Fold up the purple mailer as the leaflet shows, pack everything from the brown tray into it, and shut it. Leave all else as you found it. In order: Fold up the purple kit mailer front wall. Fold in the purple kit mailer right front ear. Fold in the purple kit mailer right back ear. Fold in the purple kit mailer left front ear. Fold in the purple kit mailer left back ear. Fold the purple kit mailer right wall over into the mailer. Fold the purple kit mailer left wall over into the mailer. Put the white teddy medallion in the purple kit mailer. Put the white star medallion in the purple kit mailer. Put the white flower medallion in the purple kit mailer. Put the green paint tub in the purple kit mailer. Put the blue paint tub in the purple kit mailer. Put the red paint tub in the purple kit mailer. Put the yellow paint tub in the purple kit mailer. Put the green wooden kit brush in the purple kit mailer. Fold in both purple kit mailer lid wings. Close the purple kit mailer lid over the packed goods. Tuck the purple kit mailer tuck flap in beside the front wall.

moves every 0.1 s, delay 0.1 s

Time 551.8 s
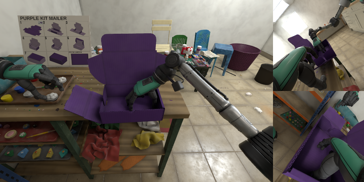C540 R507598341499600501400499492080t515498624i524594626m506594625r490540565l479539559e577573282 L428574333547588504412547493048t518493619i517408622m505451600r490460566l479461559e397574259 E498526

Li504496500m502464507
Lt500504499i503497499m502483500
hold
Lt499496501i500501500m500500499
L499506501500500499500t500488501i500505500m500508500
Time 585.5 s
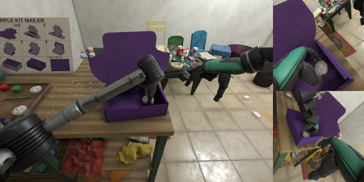C540 R557570334489599508424486564088t515495624i524598626m506598625r490540566l478539560e615567252 L514594349499600501499501400045t516485624i523425626m506425625r490459561l478460555e440566284 E498526

L499506499
hold
hold
hold
hold
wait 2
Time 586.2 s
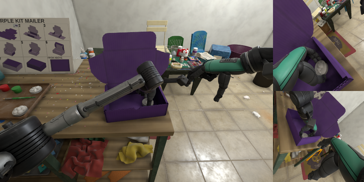C540 R557570334489599508424486564088t515495624i524598626m506598625r490540566l478539560e615567252 L513597349500600501499501400045t516485624i523425626m506425625r490459561l478460555e440568284 E498526

hold
Lt500496500i500501500m500501500
Lt500499500
Lt500501500i500499500m500499500
Lt500502500i500499500m500499500
L500499500t500502500i500498500m500498500
Lt500503500i500497500m500497500
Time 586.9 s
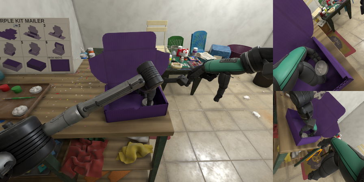C540 R557570334489599508424486564088t515495624i524598626m506598625r490540566l478539560e615567252 L513597349500600501499501400048t515487625i524424626m506424625r490459561l478460555e440568284 E498526

Lt500505500i500492500m500493500r500500502l500500502
Lt500503500
Lt500501500r500500503l500500503
Li500499500
L500494499r500500502
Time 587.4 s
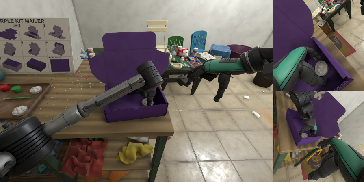C540 R557570334489599508424486564088t515495624i524598626m506598625r490540566l478539560e615567252 L513597349500600501499501400059t515491625i524416626m506417625r490459563l478460557e440568284 E498526

L500474499r500500502l500500501
L499454500
L496445499500499500500
L489451498500497500500l501501501e495475508
L468469496500492500500e475478504
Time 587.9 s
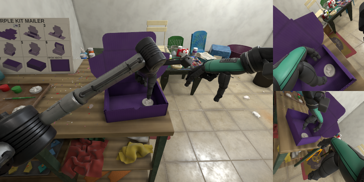C540 R557570334489599508424486564088t515495624i524598626m506598625r490540566l478539560e615567252 L512579349500600501500501400059t515490625i524416626m506416625r490459566l478460559e441562286 E498526

L447486494500487500500e459490497
L434497491500484500500e454502490
L431500490499483500500e455507485
L430500491499482500500e456506482
L431501491499482501500e458504480
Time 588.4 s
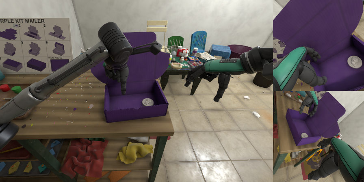C540 R557570334489599508424486564088t515495624i524598626m506598625r490540566l478539560e615567252 L487573346500600502521501402059t515490625i524416626m506416625r490459566l479461559e422558284 E498526

L430501491499482501500e459502478
L430501492499483501500
L431501498500483501500
L434502507500484501500
L437503520499485500500
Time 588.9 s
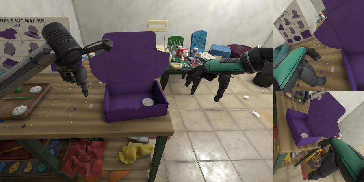C540 R557570334489599508424486564088t515495624i524598626m506598625r490540566l478539560e615567252 L448573342499600501553501415059t515490625i524416626m506416625r490459566l479461559e402559272 E498526

L439504530499486500500e490492493
L441505535500486500500e495491499
L440505535501486501500e499491502
L440506534501487501500e503493506
L440506532501487501500e505492508
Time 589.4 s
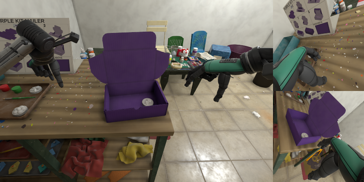C540 R557570334489599508424486564088t515495624i524598626m506598625r490540566l478539560e615567252 L416576358500600500572500431059t515490625i524416626m506416625r490459566l479461559e396556269 E498526

L439513524501485501500e504495506
L437517517501484501500e504498504
L435520512501484501500e506499505
L441520509501486501500
L464513505501492501500
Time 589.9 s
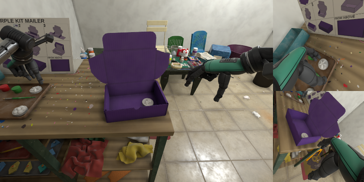C540 R557570334489599509424486564088t515495624i524598626m506598625r490540566l478539560e615567252 L384584368500600499588500452059t515490625i524416626m506416625r490459566l479461559e399553272 E498526

L488505502501497501500
hold
hold
hold
L499501500t500501500i500499500m500499500
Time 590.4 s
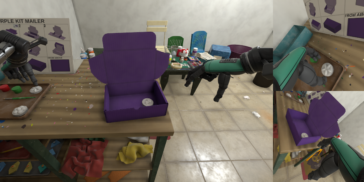C540 R557570334489599508424486564088t515495624i524598626m506598625r490540566l478539560e615567252 L378586369499600500590501457059t515490625i524416626m506416625r490459566l479461559e400553273 E498526

L499507501t500502500i500498500m500497500
L499514501
L500517501
L500516501
L500515501
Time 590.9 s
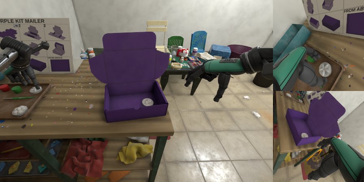C540 R557570334489599508424486564088t515495624i524598626m506598625r490540566l478539560e615567252 L377591369499600500590501457063t515492625i524414626m506414625r490459566l479461559e401554273 E498526

L501514500
L501508499
hold
hold
hold
L500501500
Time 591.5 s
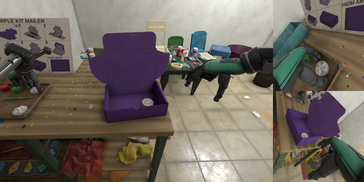C540 R557570334489599508424486564088t515495624i524598626m506598625r490540566l478539560e615567252 L378596369499600500590501457063t515492625i524414626m506414625r490459566l479461559e401557273 E498526

L500503500
L500504500
L500504500
L500504500
L500500500
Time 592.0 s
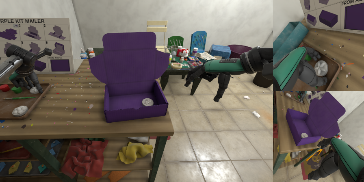C540 R557570334489599508424486564088t515495624i524598626m506598625r490540566l478539560e615567252 L378598370499600500590501457063t515492625i524414626m506414625r490459566l479461559e402557273 E498526

hold
Lt500501500
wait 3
Lt500499500m500502500
Lt500496500i500503500m500505500
hold
Lt500495500i500503500m500505500
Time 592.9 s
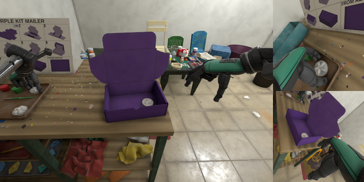C540 R557570334489599508424486564088t515495624i524598626m506598625r490540566l478539560e615567252 L378598370499600500590501457062t515492625i524415626m506415625r490459566l479461559e402557273 E498526

Lt500496500i500504500m500505500
Lt500496500m500505500
Lt500496500i500504500m500505500
Lt500496500i500505500m500505500
Lt500496500i500505500m500505500
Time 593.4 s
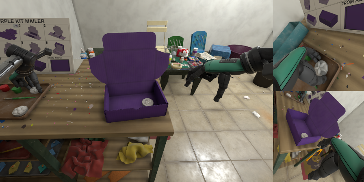C540 R557570334489599508424486564088t515495624i524598626m506598625r490540566l478539560e615567252 L378597370499600500590501457050t515487625i524420626m506424625r490459566l479461559e402557273 E498526

Lt500501500i500505500m501500500
L500500499i500506500m500499500
Li500506500
Li500504500
L500500500t500494499i500502499m500503499
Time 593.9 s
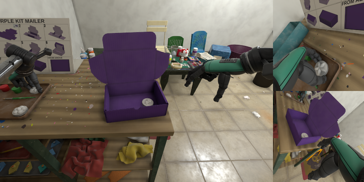C540 R557570334489599508424486564088t515495624i524598626m506598625r490540566l478539560e615567252 L378597369499600500590501457048t515488625i524426626m506424626r490459566l479461559e401557273 E498526

Lt501489499i499504499m500505499r500500498l500500498
Lt501486498i499506498m500506498r500500497
Lt501489499i499506499l501500497
L500492500t500495500i500504500m500502500r500500497
L501483500r499500497l500500498
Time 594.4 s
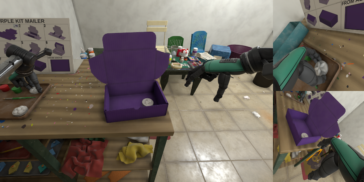C540 R557570334489599508424486564088t515495624i524598626m506598625r490540566l478539560e615567252 L378598369499600500590501457044t515486624i524427625m506426625r491459563l479461557e402557273 E498526

L506473499500501500500l500499498
L513467497500504500500r500499498
L529469495500508500500
L545476491500512500500
L556481489500515500500
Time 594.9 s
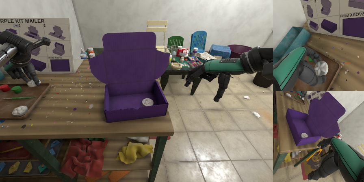C540 R557570334489599508424486564088t515495624i524598626m506598625r490540566l478539560e615567252 L384585369499600501588501452045t515487624i524427626m506426625r490459560l479460554e400554272 E498526

L558481489499516500500e497501497
L559483488499516499500
L558483487499515499500
L556488480499514499500
L553493472500514499500t502494500i499503499r499500501
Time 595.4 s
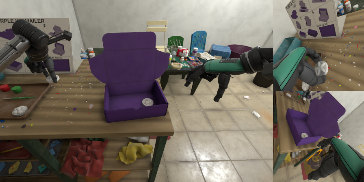C540 R557570334489599508424486564088t515495624i524598626m506598625r490540566l478539560e615567252 L413576363499600501571502430045t515487624i524427626m506426625r490459560l479460554e399556271 E498526

L551498466500513499500e496507493
L550499463499512500500e498506495
L551500465499512500500e502506499
L553501469499513499500
L556500482499515499500
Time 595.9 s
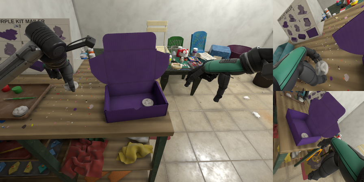C540 R557571334489599508424486564088t515495624i524598626m506598625r490540566l478539560e615567252 L440574346499600502554502416045t516487625i524427626m506426625r490459561l479460555e398560269 E498526

L559500496499516500500
L561500505499517500500
L562500508500517499500t499494499
L562500508500517499500e534497520
L562500508500518499500e534494519
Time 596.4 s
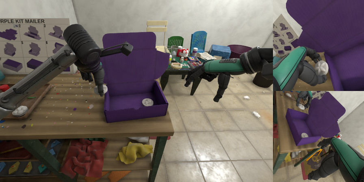C540 R557571334489599508424486564088t515495624i524598626m506598625r490540566l478539560e615567252 L470574344499600501528501404045t516487625i524427626m506426625r490459561l479460555e412562278 E498526

L560501507500517499500
L556504507501516499500
L540518505501511499500
L520534503501506500500
L505544501
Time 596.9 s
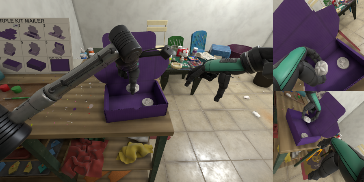C540 R557570334489599508424486564088t515495624i524598626m506598625r490540566l478539560e615567252 L497575347500600501502501400045t515486624i524427626m506426626r490459561l479460555e428560285 E498526

L500545500
L500536499e495514492
L500525499e496508495
L500512500
hold
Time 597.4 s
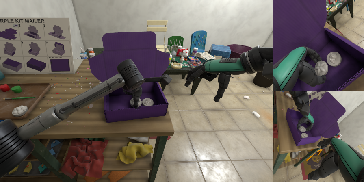C540 R557570334489599508424486564088t515495624i524598626m506598625r490540566l478539560e615567252 L500596347499600501499501400045t515486624i524427626m506426626r490459561l479460555e427568281 E498526

hold
Lt501495500m500503499
Lm500502499
Lt500498500i500501500m500501500
Lt499500500i500499500m500499500
